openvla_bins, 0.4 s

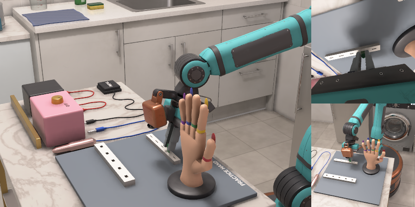R 40 118 1288, -26 93 26, 45 36 -82, 13. Camera 674, -1 -92 -40

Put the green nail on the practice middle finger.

129 78 101 128 128 128 1
